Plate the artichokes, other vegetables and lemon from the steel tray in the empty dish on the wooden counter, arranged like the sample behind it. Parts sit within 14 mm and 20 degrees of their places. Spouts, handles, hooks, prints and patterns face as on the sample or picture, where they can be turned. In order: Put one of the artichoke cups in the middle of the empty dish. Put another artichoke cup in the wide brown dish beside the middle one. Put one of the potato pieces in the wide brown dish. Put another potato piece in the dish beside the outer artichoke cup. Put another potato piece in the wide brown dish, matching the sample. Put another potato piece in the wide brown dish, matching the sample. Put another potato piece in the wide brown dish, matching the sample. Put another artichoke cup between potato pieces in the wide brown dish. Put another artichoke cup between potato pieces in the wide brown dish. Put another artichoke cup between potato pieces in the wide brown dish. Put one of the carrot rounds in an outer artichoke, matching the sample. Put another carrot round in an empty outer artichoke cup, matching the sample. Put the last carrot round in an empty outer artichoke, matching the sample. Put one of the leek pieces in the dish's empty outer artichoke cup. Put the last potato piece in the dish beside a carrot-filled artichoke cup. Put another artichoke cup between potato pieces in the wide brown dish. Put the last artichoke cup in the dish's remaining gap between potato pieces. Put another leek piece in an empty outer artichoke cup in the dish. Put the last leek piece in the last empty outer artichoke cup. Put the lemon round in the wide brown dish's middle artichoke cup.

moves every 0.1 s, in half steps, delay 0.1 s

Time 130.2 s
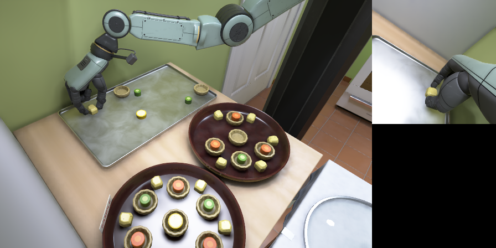C545 R434621387497600498421497438012t519534649i521576651m508552589r487548580e540567428

Rt501505499i501494498m500500497r500500498
R500498500m500499496r500500496
R500480500t501507499
R504458498m500500496r500500496
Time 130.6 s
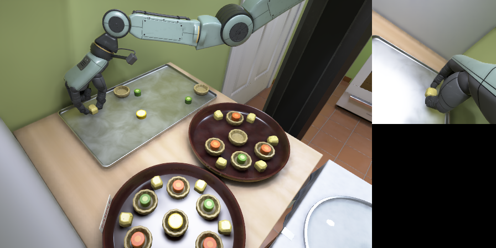C545 R434621387498600498421497438011t520534649i521575650m508552586r487548577e540567428

R522444494500492500500m500500496r500500497
R545442487500484500500t500505499r500501497
R570452481500482500500m500501497r500501498
R590468476501480498500
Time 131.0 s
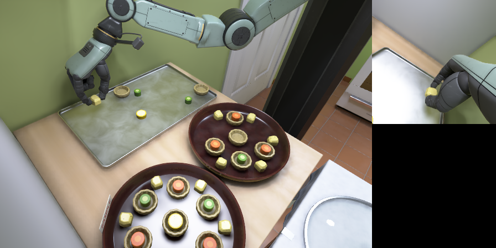C545 R440609385497600497426496433010t520534649i521575650m508552582r487549573e542570428

R599484473501478498500r500501498
R602494473500478497500
R605500473500478497500
R605500470500478497500
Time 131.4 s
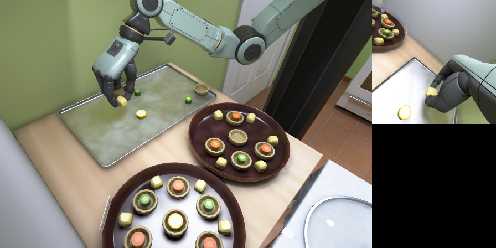C545 R462605379497600497438496422011t520534649i521575650m508553581r487550571e554582428

R606500471500478497500
R606502471500476497500
R605502473500476497500
R603502471500478497500
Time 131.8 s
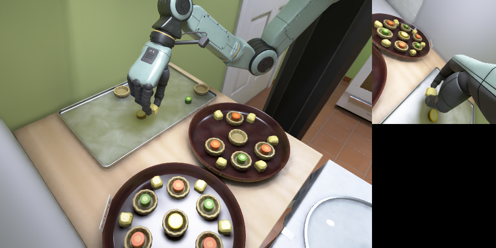C545 R486605373497600496452495413011t520534649i521575650m508553581r487550571e566592427

R605504470501478498500
R605508470502478497500
R595514475501478496500
R579520480500478497500
